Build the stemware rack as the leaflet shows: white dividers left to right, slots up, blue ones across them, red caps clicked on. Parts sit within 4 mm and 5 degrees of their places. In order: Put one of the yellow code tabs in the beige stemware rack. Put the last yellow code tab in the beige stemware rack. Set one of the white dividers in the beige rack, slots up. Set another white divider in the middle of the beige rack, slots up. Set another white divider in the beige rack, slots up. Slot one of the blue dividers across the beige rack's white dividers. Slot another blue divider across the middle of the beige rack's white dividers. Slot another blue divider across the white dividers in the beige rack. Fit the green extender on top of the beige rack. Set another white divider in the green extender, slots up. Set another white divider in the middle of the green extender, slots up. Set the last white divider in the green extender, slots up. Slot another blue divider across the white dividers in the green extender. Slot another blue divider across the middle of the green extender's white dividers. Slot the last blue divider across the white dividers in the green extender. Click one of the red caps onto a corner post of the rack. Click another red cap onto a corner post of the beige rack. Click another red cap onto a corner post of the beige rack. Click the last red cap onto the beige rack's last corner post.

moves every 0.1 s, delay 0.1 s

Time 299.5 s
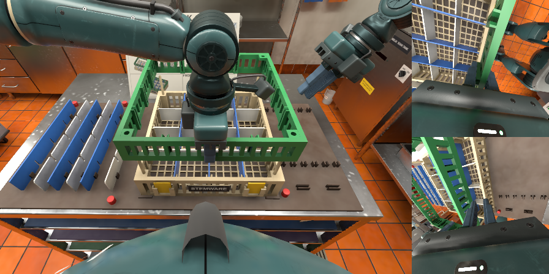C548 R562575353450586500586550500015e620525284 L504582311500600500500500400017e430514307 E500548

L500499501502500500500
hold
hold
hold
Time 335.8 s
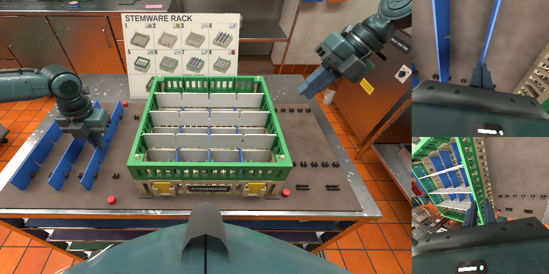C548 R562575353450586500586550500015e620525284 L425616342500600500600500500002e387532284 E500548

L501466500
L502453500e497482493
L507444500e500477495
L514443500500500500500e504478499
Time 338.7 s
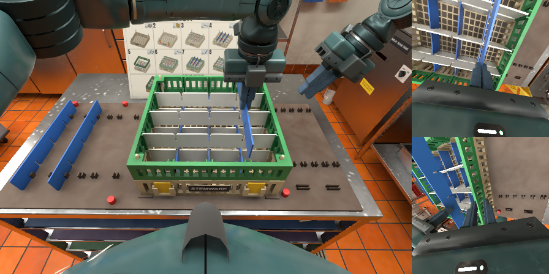C548 R562575353450586500586550500015e620525284 L525577343500600504600500500002e458514308 E500548

L500507500
L500506499
L500505499
L500504499
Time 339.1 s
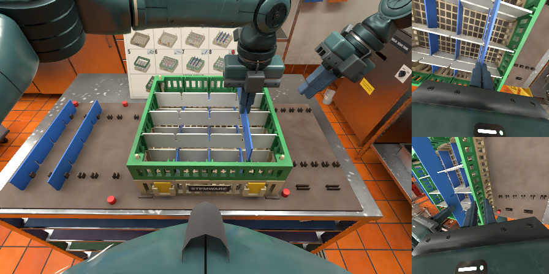C548 R562575353450586500586550500015e620525284 L525580343500600504600500500002e458516308 E500548

L500504499499500500500
L500504500498500500500
L500507500498500500500
L500510501498500500500
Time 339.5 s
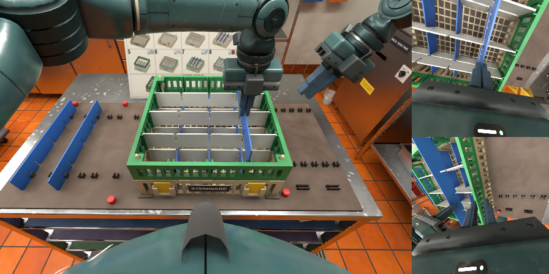C548 R562575353450586500586550500015e620525284 L525582343500600502600500500002e458517308 E500548

L500513501
L500516501499500500500
L500517500
L500515500
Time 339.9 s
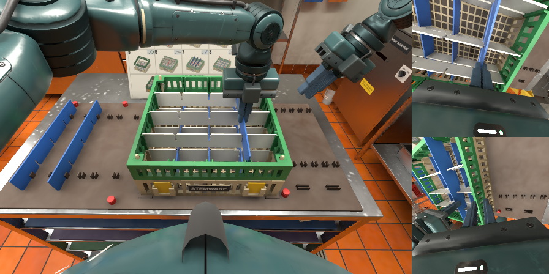C548 R562575353450586500586550500015e620525284 L525589343500600500600500500002e459521309 E500548

L500511500
L500507500e502500500
hold
hold
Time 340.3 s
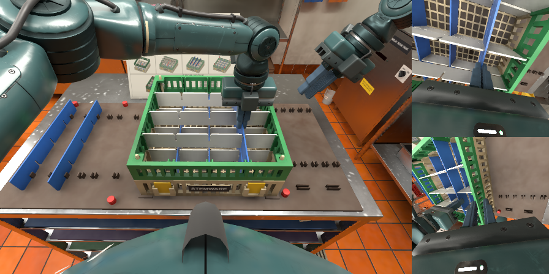C548 R562575353450586500586550500015e620525284 L525593343500600500600500500002e459523310 E500548

hold
hold
L500500500500500500513
hold
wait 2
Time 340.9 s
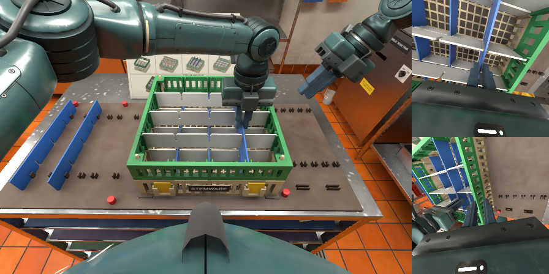C548 R562575353450586500586550500015e620525284 L525593343500600500600500500014e459523310 E500548

hold
hold
L500492500
L499483500
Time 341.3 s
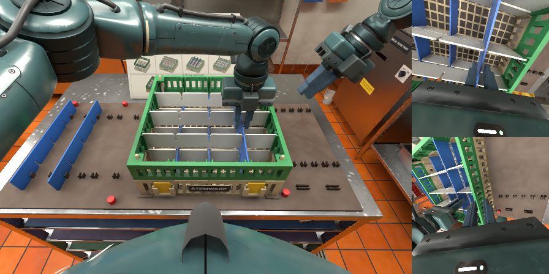C548 R562575353450586500586550500015e620525284 L525593343500600500600500500015e459523310 E500548

L491475500
L481472500
L464480501
L450493500e452487498
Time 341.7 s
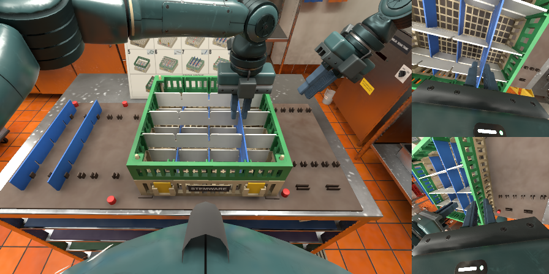C548 R562575353450586500586550500015e620525284 L519582343500600501600500500015e449517309 E500548

L443500500e447490495
L440503500e447496493
L440504501e448500490
L439504501e449501486
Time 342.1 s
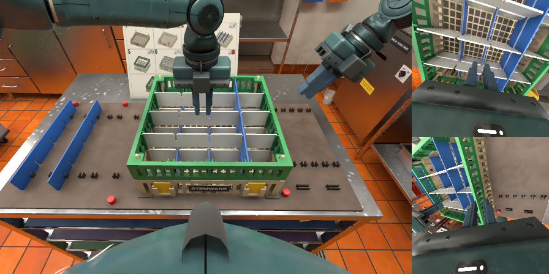C548 R562575353450586500586550500015e620525284 L496582343500600501600500500015e431514307 E500548

L439504500e452502483
L440504500e454503480
L440504500e457505478
L440504500e459506475
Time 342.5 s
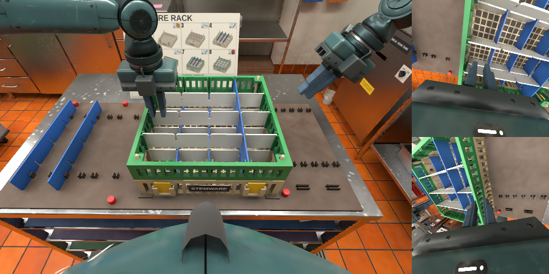C548 R562575353450586500586550500015e620525284 L469584343500600500600500500015e409515299 E500548

L440504500e463507474
L440503501e466506472
L440503500
L440504500
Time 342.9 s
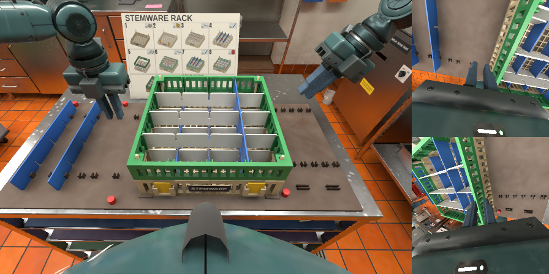C548 R562575353450586500586550500015e620525284 L439585342500600500600500500015e389519284 E500548

L440504500
L442506500e480508475
L449514500e486508482
L461523500
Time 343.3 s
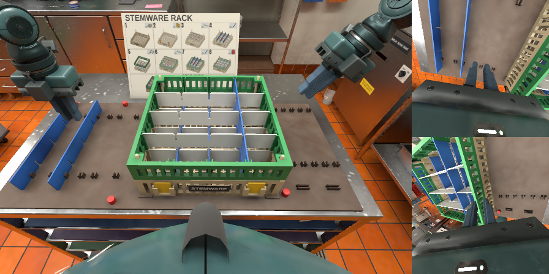C548 R562575353450586500586550500015e620525284 L413588342500600500600500500015e381523274 E500548

L478536501
L491543501
L498535500
L500522500
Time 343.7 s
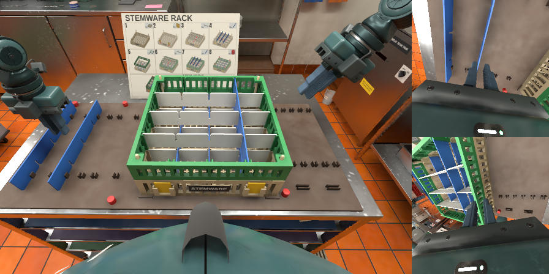C548 R563575353450586500586550500015e620525284 L405602342500600499600500500015e380528274 E500548

L500510500
hold
hold
hold
L501507500
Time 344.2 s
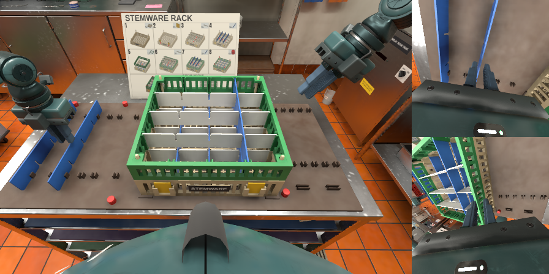C548 R562575353450586500586550500015e620525284 L404608342500600500600500500015e380530275 E500548

L501515500e502501503
L500517500
L500515501
L500510500
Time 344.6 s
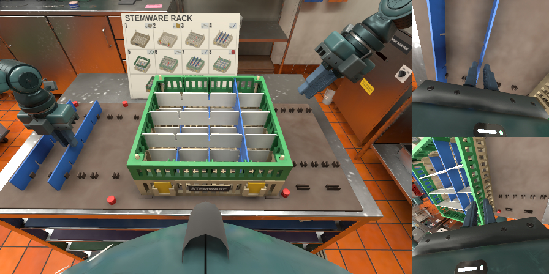C548 R562575353450586500586550500015e620525284 L405613342500600500600500500015e381531276 E500548

hold
hold
L500499500500500500485
hold
hold
